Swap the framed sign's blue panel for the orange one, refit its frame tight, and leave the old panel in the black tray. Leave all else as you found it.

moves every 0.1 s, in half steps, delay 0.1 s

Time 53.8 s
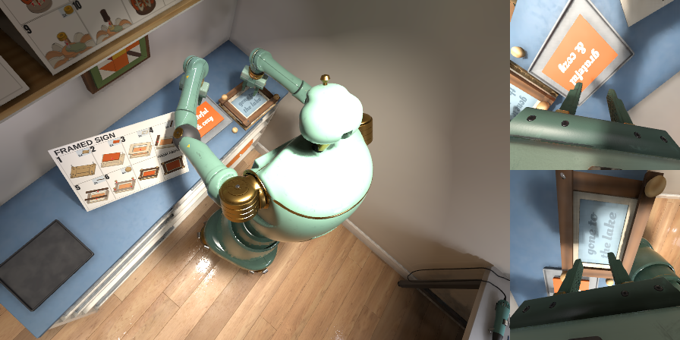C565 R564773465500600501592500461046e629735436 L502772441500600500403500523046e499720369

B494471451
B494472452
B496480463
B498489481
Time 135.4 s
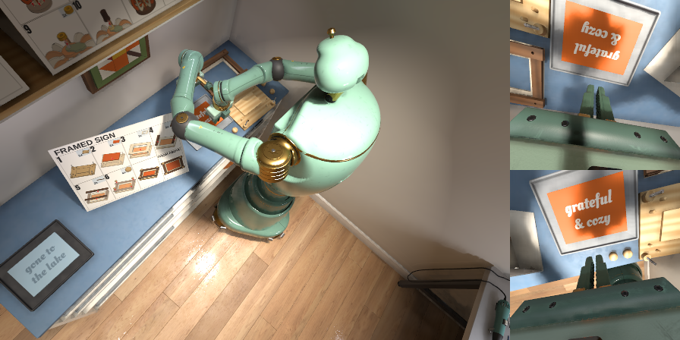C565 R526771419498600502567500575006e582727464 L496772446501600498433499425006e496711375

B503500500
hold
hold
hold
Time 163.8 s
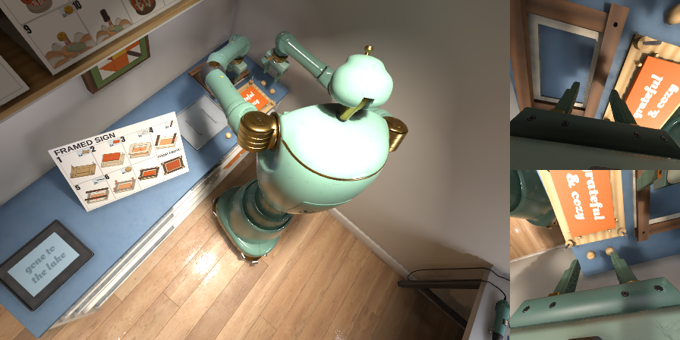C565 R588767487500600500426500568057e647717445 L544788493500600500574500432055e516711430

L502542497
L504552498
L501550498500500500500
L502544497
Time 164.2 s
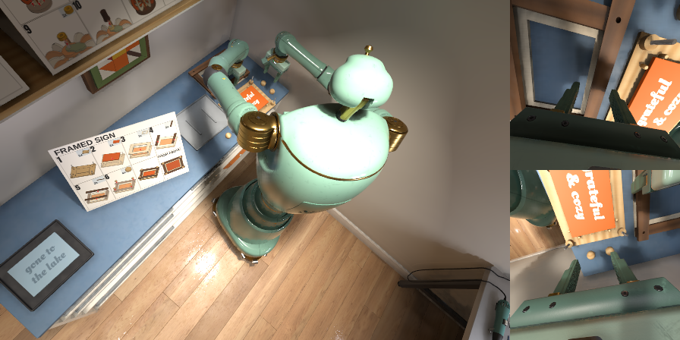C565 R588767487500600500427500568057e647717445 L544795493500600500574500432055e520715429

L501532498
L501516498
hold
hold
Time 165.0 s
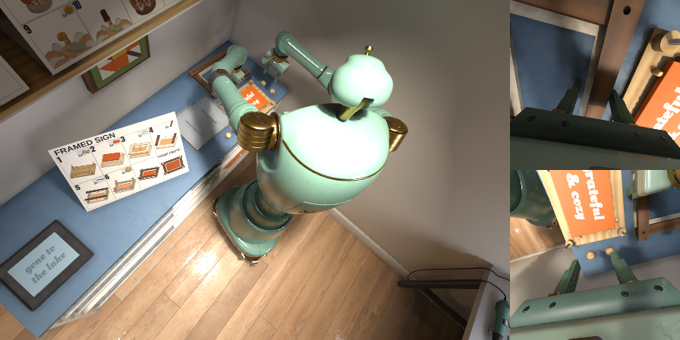C565 R588767487500600500427500568057e647717445 L545803493500600500574500432052e524719429

hold
L500498500500500500497
hold
L501500498500500500497
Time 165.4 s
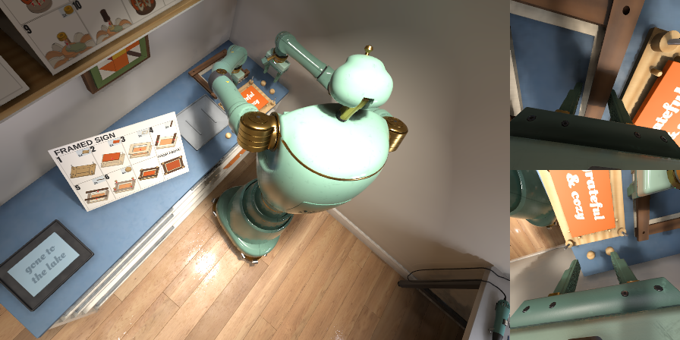C565 R588767487500600500427500568057e647717445 L545803493500600500574500432046e524719429

hold
L498498499500500500497
L498498499
L500498500500500500497
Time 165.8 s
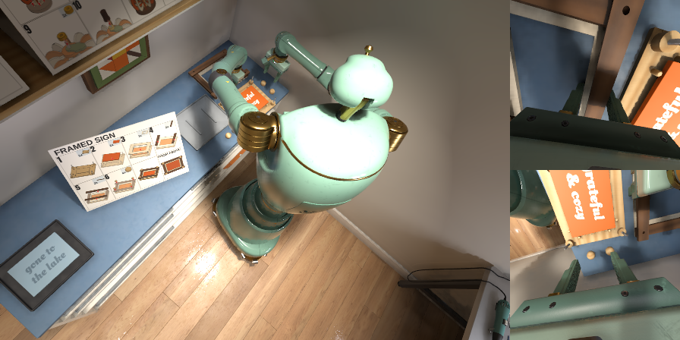C565 R588767487500600500427500568057e647717445 L544803493500600500574500432040e524719429

hold
hold
L501500498
hold
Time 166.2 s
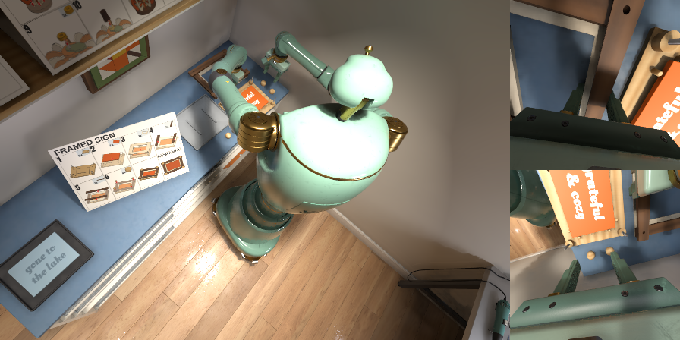C565 R588767487500600500427500568057e647717445 L544803493500600500574500432039e524719429

hold
L501500498500500500490
L501500498500500500490
L501500498500500500490
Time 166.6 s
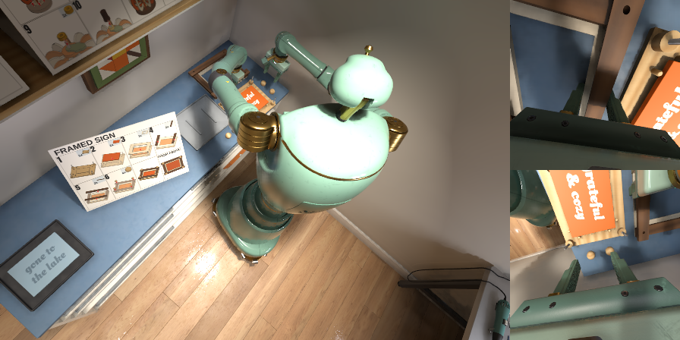C565 R588767487500600500427500568057e647717445 L544803493500600500574500432038e524719429

hold
hold
L500490500
L500480500e488484504
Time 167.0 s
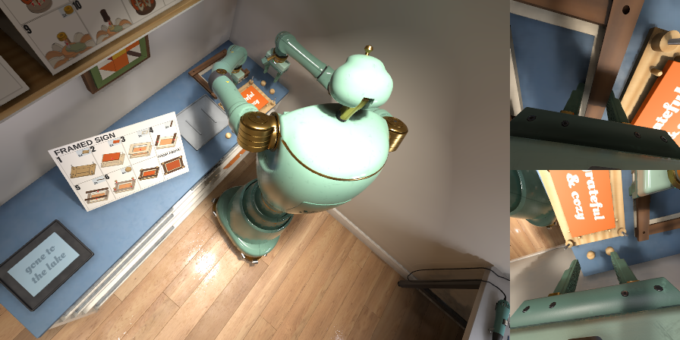C565 R588767487500600500427500568057e647717445 L545803493500600500574499432038e524719429

L500470500
L500464500
R499498497 L500460500
L499460502
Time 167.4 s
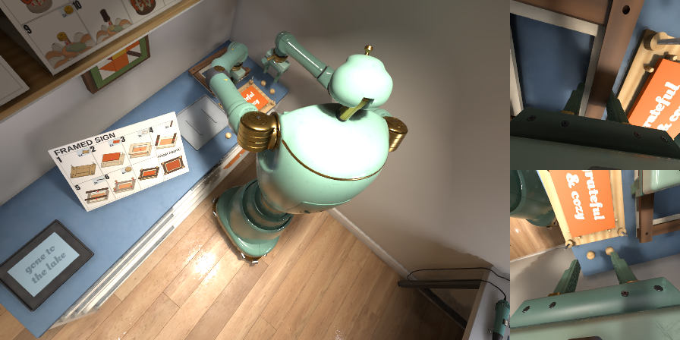C565 R588767487500600500427500568057e647717445 L545798493501600500574499432038e521715430

L500462500
L500462500
L500462500
L500462500
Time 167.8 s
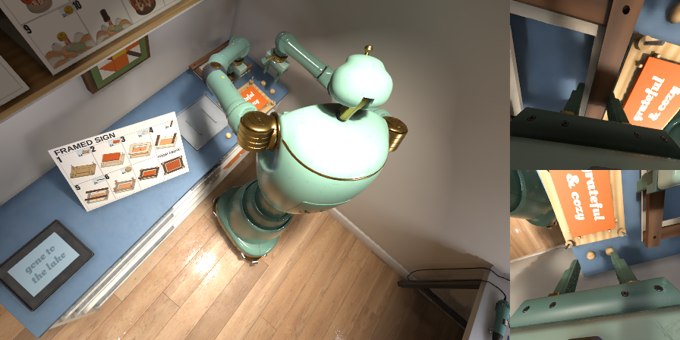C565 R588767487500600500427500568057e647717445 L545789493501600499574499433038e516710430

L502464497
L506468492
L514478486
L522490478
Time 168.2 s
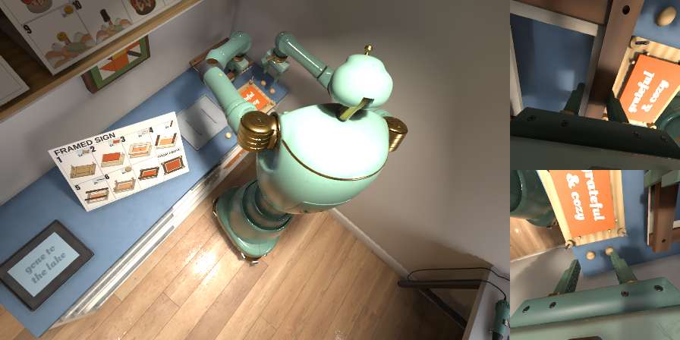C565 R588767487500600500426500568057e647717445 L546782492501600500574499433038e513707429

L524496475
L525498473
L526498472
L526498472e494492498
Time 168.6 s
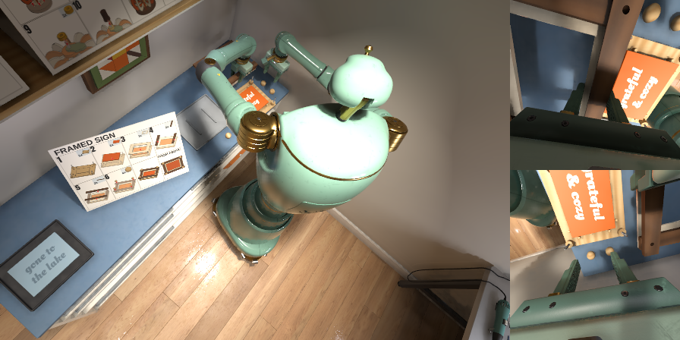C565 R588767487500600500427500568057e647717445 L551781486501600500574499433038e511707428

L526498472
L526498472
L525498473
L525496473
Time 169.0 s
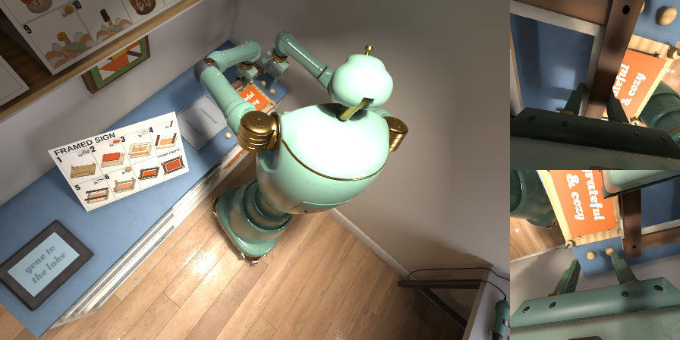C565 R588767487500600500426500568057e647717445 L557781480501600500574499433038e510706428

L526496472
L526498472
L526498472500502500500
L526498472
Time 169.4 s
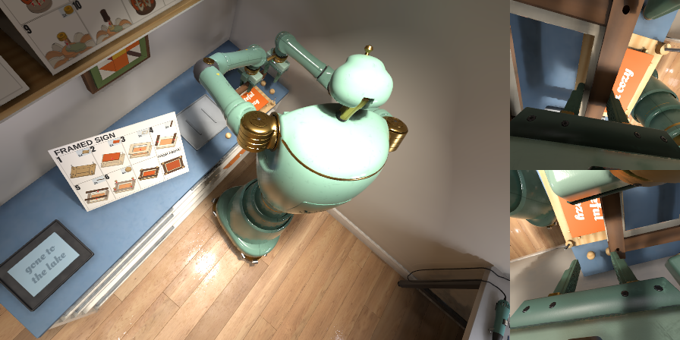C565 R588767487500600500426500568057e647717445 L562781474501600499574499433038e510706428

L525498473
L525498473
L526498472
L526498472
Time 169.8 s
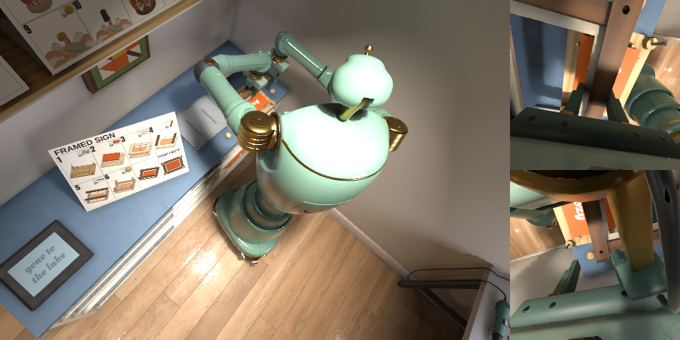C565 R588767487500600500427500568057e647717445 L567782469501600499573499432038e511706428

L525498473
L526498472
L526498472
L526498472
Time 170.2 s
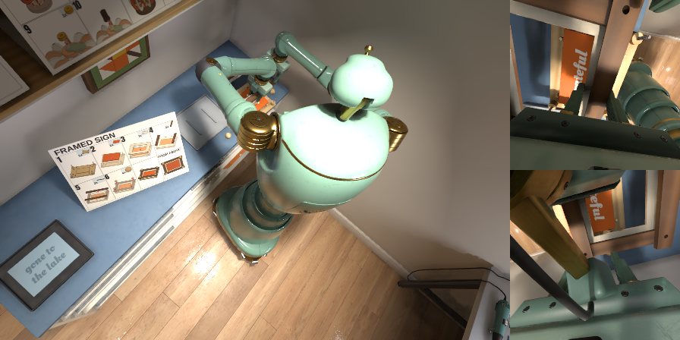C565 R588767487500600500427500568057e647717445 L573782463501600499574499432038e512706429

L525498473
L525498473
L525498473
L524498475
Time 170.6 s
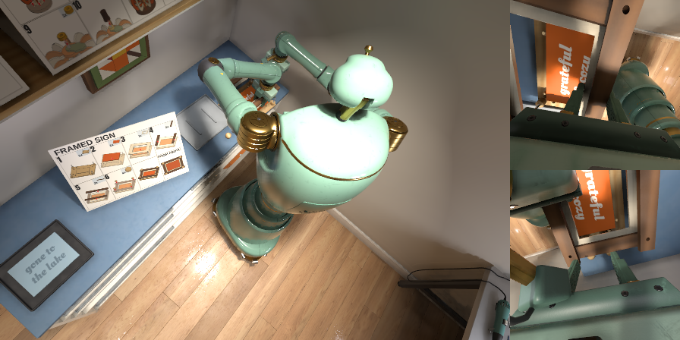C565 R588767487500600500427500568057e647717445 L579782456501600499574499432038e515707430

L516498484
L504498493502502501500
hold
hold
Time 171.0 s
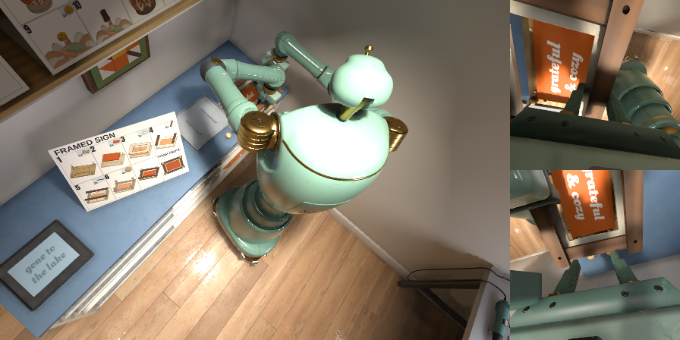C565 R588767487500600500427500568057e647717445 L582782454501600499573499432038e516707430

L500496500
hold
L500498500502498501500
L500498500
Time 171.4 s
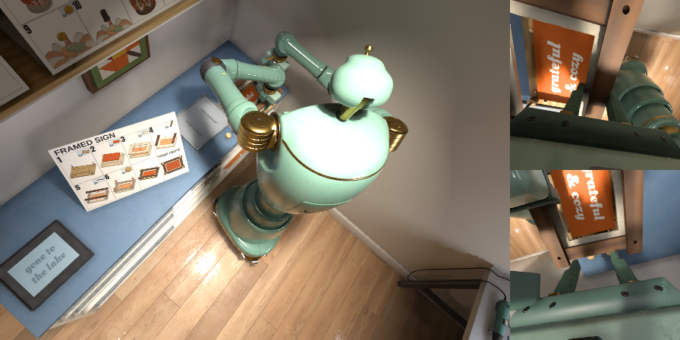C565 R588767487500600500427500568057e647717445 L582782454501600500573499431038e515707430

hold
hold
L499504497
L499510494
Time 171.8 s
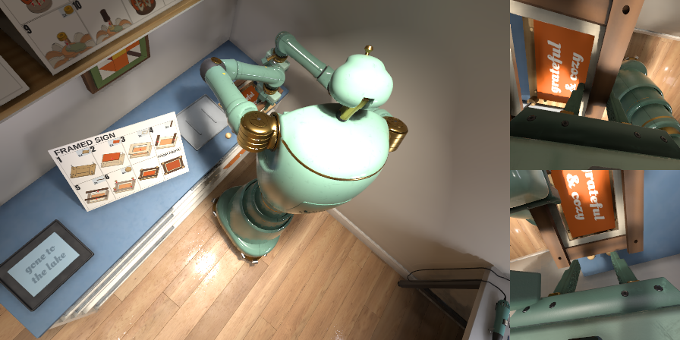C565 R588767487500600500427500568057e647717445 L582782454500600500573500432038e516707430

L499506494
hold
hold
hold
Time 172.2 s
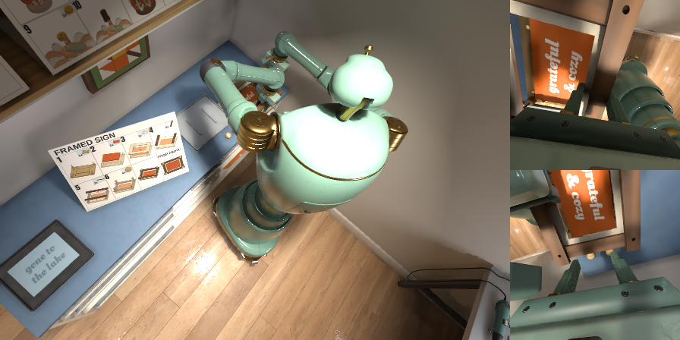C565 R588767487500600500427500568057e647717445 L581783453501600500573500432038e515708430

hold
hold
hold
L500504500
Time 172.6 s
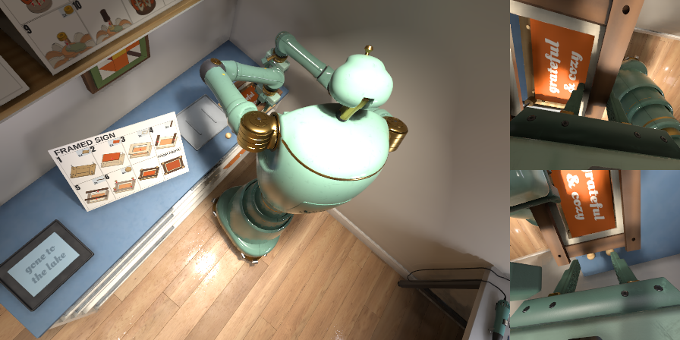C565 R588767487500600500427500568057e647717445 L581783453500600500573500432038e515708430

L500510500
L501510498
L501510498
L498510499
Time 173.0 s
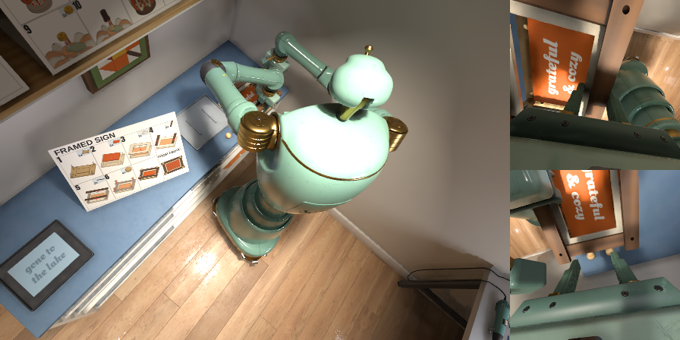C565 R588767487500600500427500568057e647717445 L581786453500600500573500432038e516710430

L498510499
hold
hold
hold
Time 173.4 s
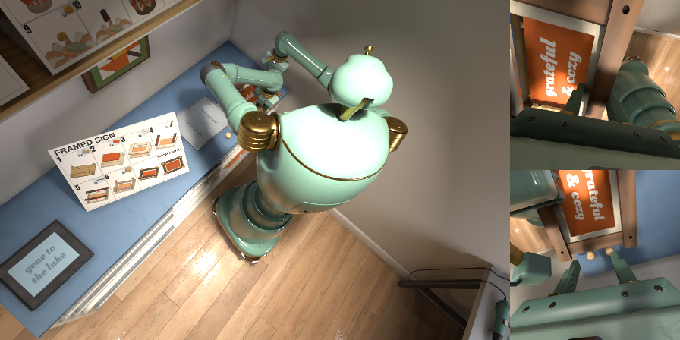C565 R588767487500600500427500568057e647717445 L581788453500600500573500432038e516711429

hold
hold
hold
hold
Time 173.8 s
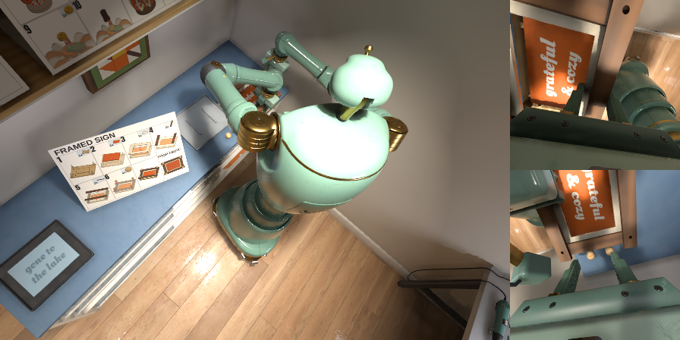C565 R588767487500600500427500568057e647717445 L581788453500600500573500432038e516711429

L502506501
L501512503
L500514500
L500516500
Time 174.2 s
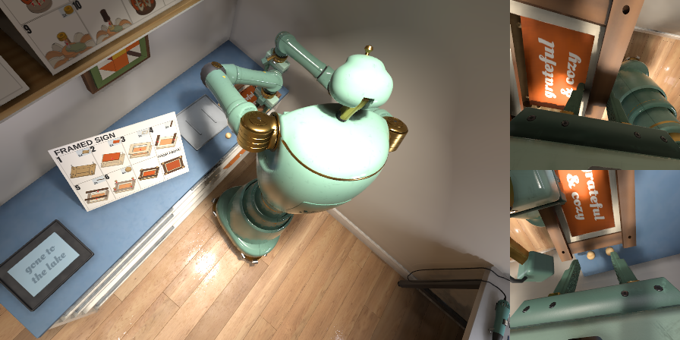C565 R588767487500600500427500568057e647717445 L581789453501600500573499432038e517711429

L501518498
L499518497
L499518497
L499516497
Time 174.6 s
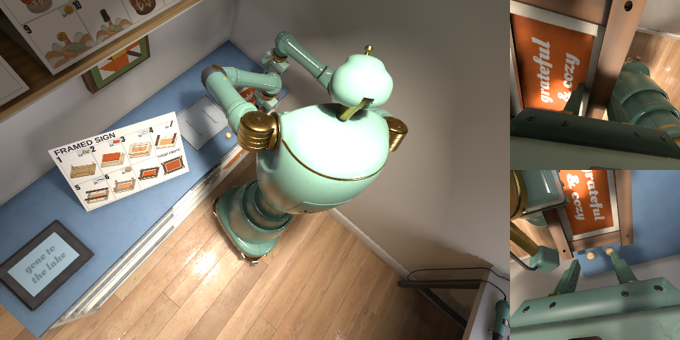C565 R588767487500600500427500568057e647717445 L581793453501600500573500432038e517714429

L500508500
hold
hold
hold
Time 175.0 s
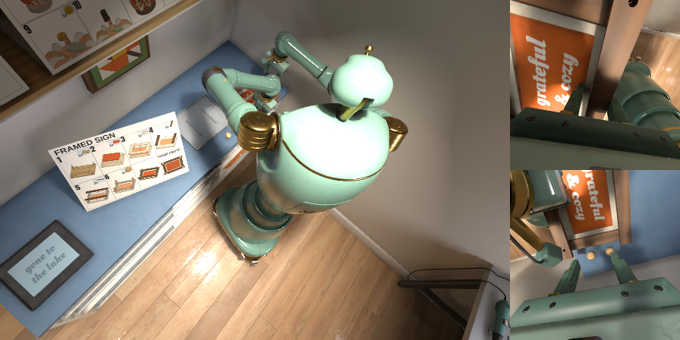C565 R588767487500600500427500568057e647717445 L581796453500600500573500432038e518716428

hold
hold
hold
L500500500500502500510
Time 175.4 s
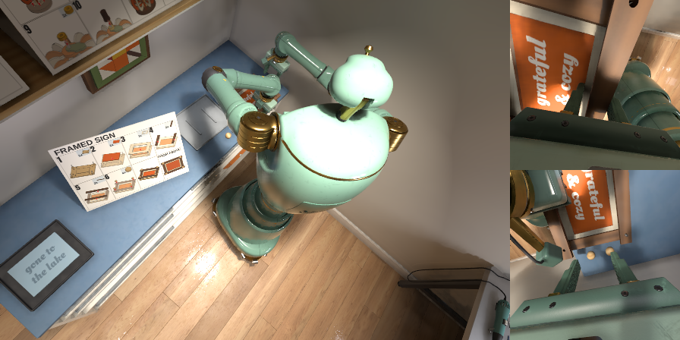C565 R588767487500600500427500568057e647717445 L581796453500600500573500432038e518716428

L501500498500502500507
hold
hold
L500492500
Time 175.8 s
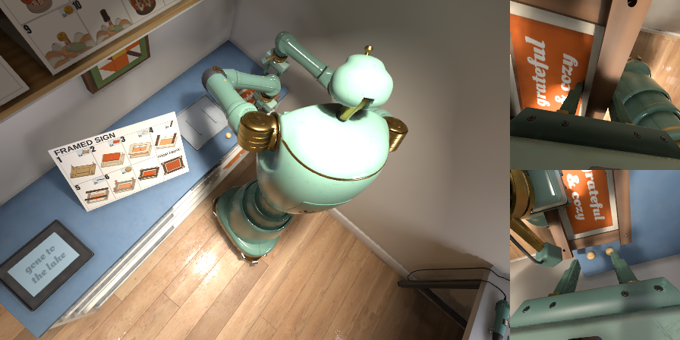C565 R588767487500600500427500568057e647717445 L581796453500600500573499432045e518716428

L500480500
L501474498
L502474497
L506480492
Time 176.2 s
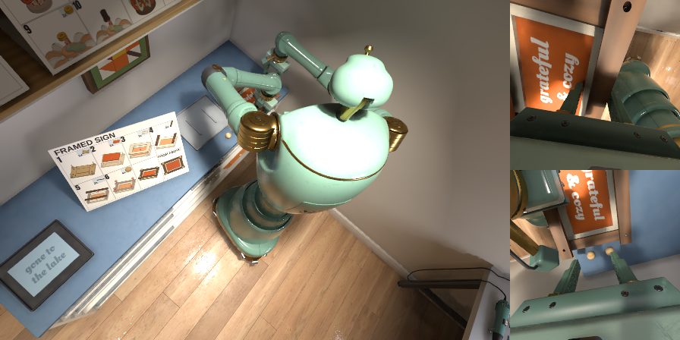C565 R588767487500600500427500568057e647717445 L582792453500600500573500431045e517713429

L509490490
L510496492
L506500494
L502502497
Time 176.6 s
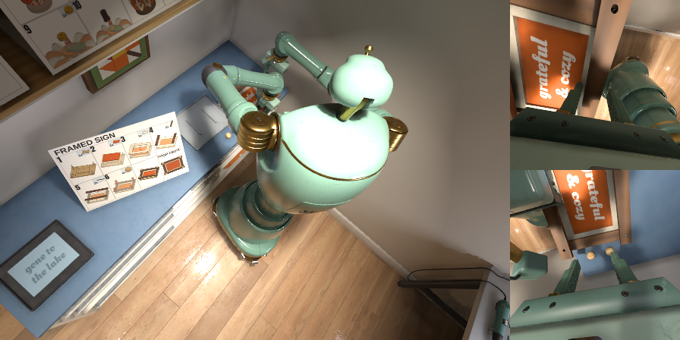C565 R588767487500600500427500568057e647717445 L583790451500600500573500432045e518712430

L502502497
hold
L502500497
L502502497
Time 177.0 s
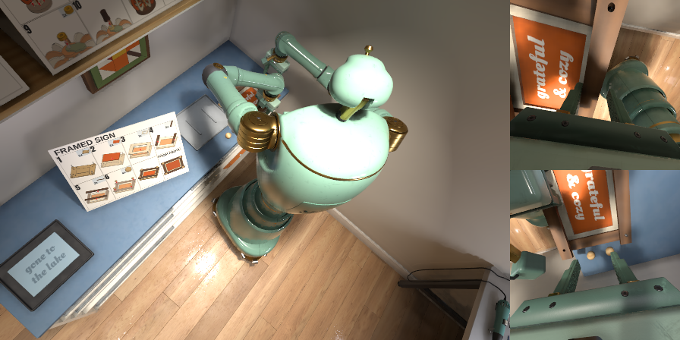C565 R588767487500600500427500568057e647717445 L584790451500600500573500432045e518713430

hold
L501502498
hold
L503500499
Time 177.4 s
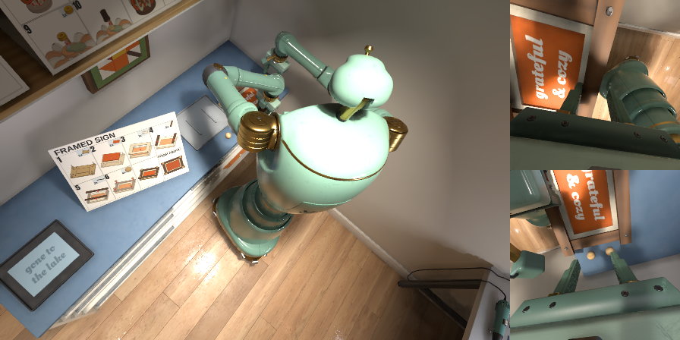C565 R588767487500600500427500568057e647717445 L584791450500600500573500432045e518713430

hold
L501500498
hold
hold
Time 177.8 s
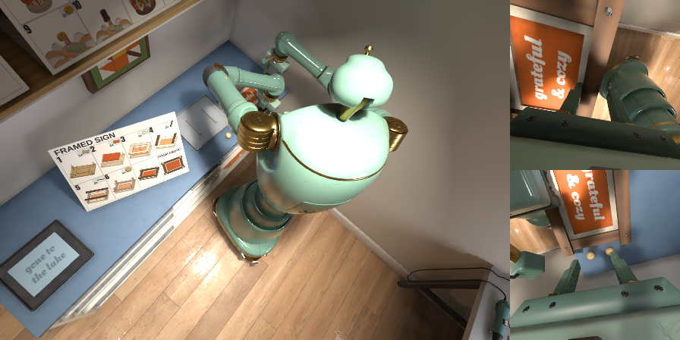C565 R588767487500600500427500568057e647717445 L584791451500600500573500432045e518713430

hold
hold
hold
L496490502
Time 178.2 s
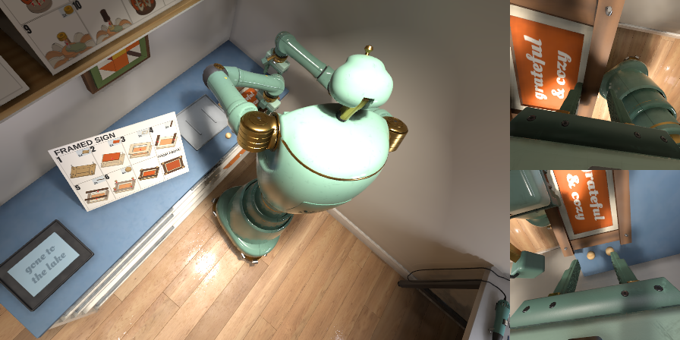C565 R588767487500600500427500568057e647717445 L584791450500600500573500431045e518713430

L491480506
L494472506
L499466502
L500466500
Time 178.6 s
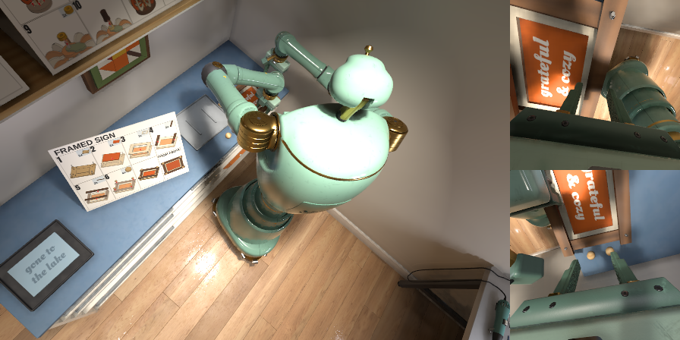C565 R588767487500600500427500568057e647717445 L583787451501600500573500431045e517710430

L500466500
L500460500
L500452500
L498456499
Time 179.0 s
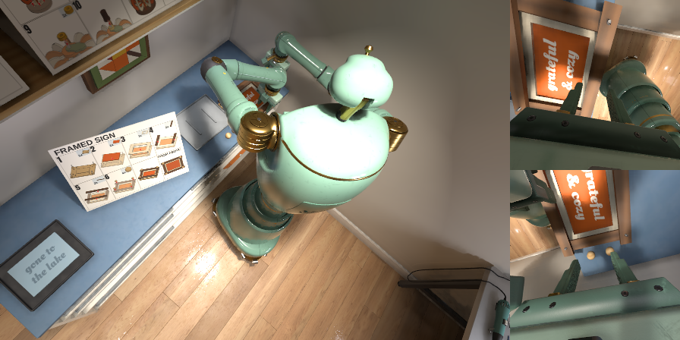C565 R588767487500600500427500568057e647717445 L583778452501600500573500431045e515704431

L501466498
L501480498
hold
hold
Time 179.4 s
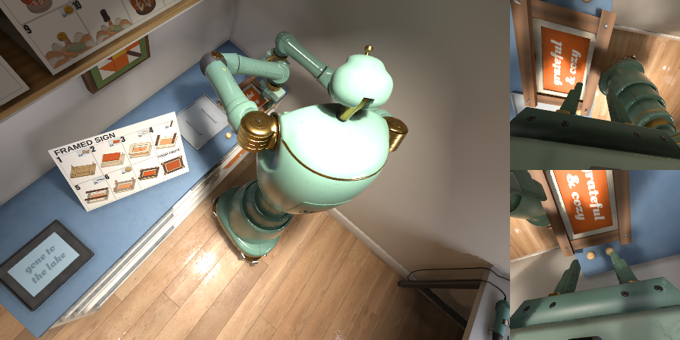C565 R588767487500600500427500568057e647717445 L583772451501600500573500432045e515701432

L500500500
B500500501
B496502510
B488506526
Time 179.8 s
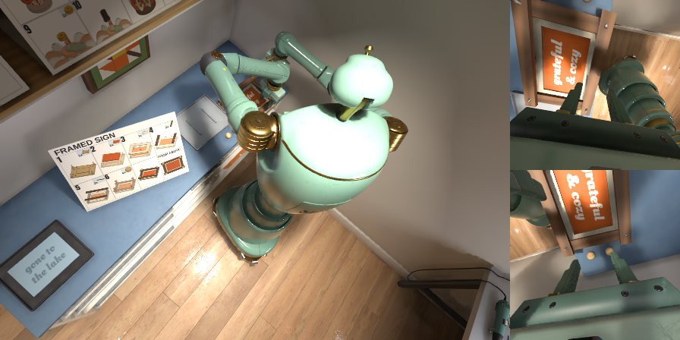C565 R588767487500600500426500568057e647717445 L583772452500600500573500432045e515701432

B481509543
B476511555
B474512560
B475511558
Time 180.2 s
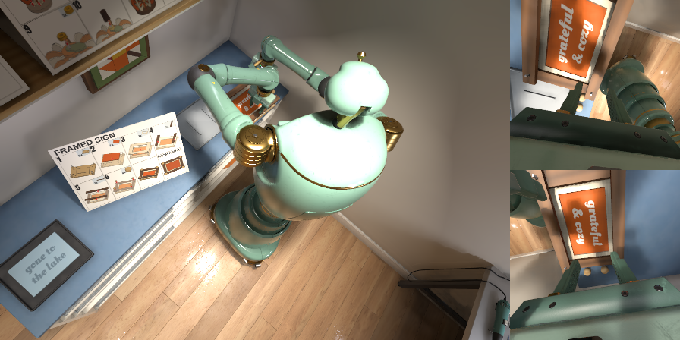C565 R566767473500600500417500556057e628717438 L566772437500600500582500443045e500701404

B478510551
B484508537
B492504519
hold
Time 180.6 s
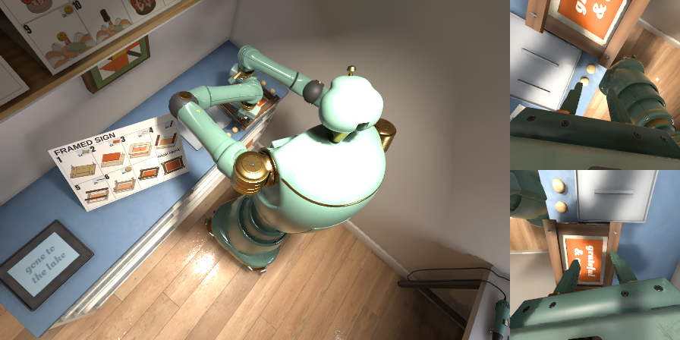C565 R548767456500600500411500545057e616717432 L553772421501600500589500454045e493701383

hold
hold
hold
R511500505500520500500 L498500496
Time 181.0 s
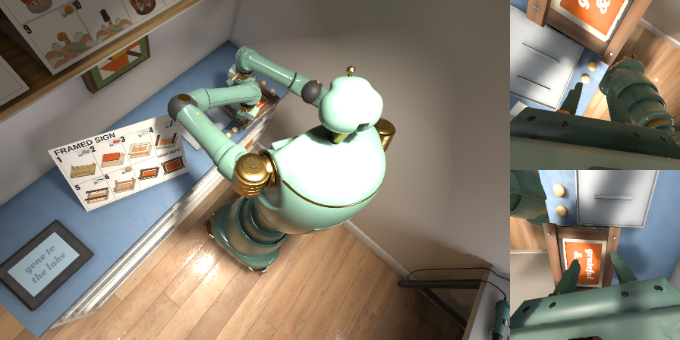C565 R548767457500600500411500545057e616717432 L553772421500600500589500455045e493701383

R525506517500544500500 L497502498500502500500
R538508526500568500500 L495504497500506500500
R549508531500588500497 L493504496500506500500
R556510535500602500500 L492506494500506500500
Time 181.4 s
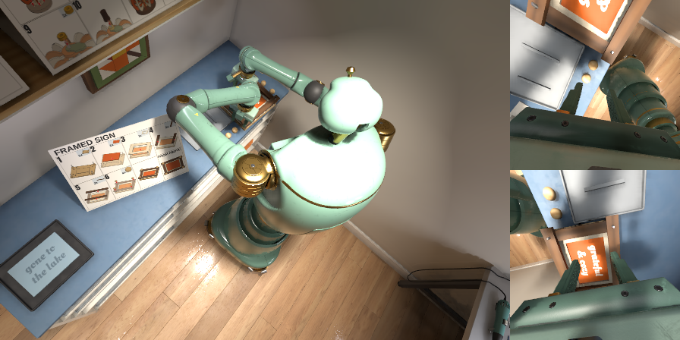C565 R554769461500600500435500576057e623719436 L552773421501600500588500452045e492701382

R559512537500608500500 L490506493500506500500
R561514539500612500500 L490506493500506500500
R559512537498612499500 L490506493500508500500
R561512539498612499500 L490506493500508500500
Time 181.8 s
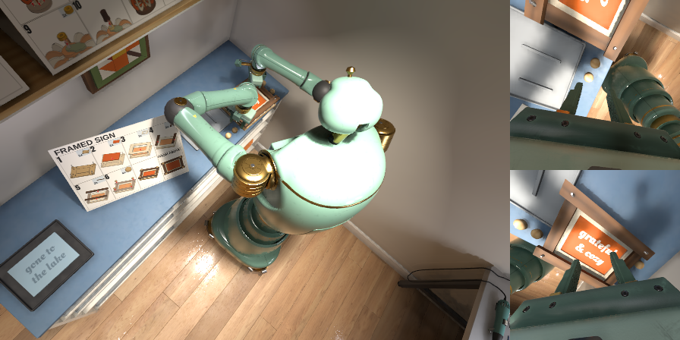C565 R567772469499600500513500599054e634721439 L549774420501600500585499448045e490702380

R561512539501610498496 L490506493502506501500
R561512539501610498500 L490506493502506501500
R560512536500610500500 L490506493500506500500
R560512536500610500500 L492506494500508500500
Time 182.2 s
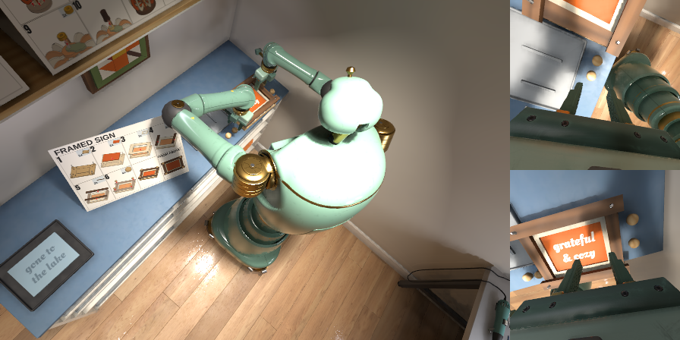C565 R579774477500600500576500564050e642721441 L547776418500600500583500444045e489703379

R561512539500612500497 L492506494500508500500
R561512539500612500500 L490506493500506500500
R559516537500610500500 L490510493500506500500
R548532530501588498500 L493530493500506500500
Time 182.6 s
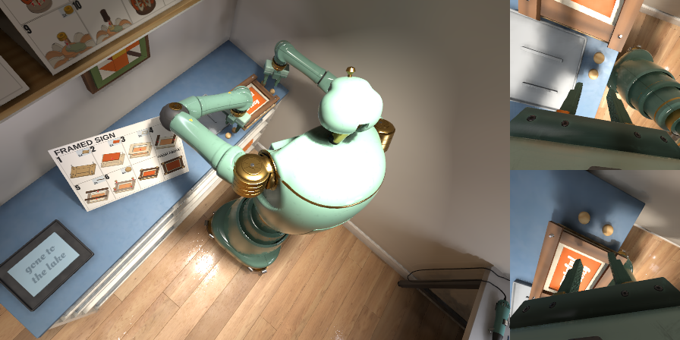C565 R592777486500600500599500484047e651721442 L545777417500600500580500440045e487704377

R536548522501564498500 L493550496500504500500
R519552511500536500500 L497556498
R505542503502512501500 L500546500
R500522500 L501526498
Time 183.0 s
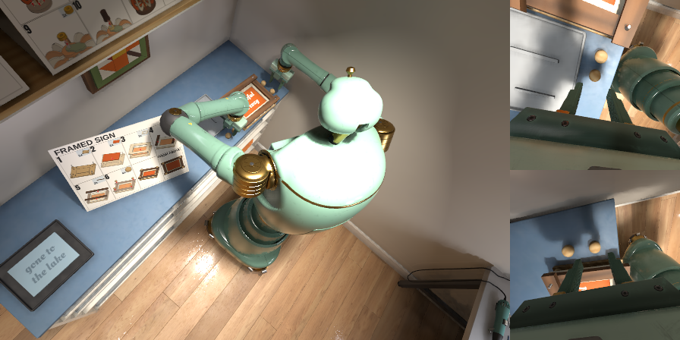C565 R600787491500600499578500437047e652724441 L544788417501600500578499437045e489711375

hold
R501500498
hold
hold
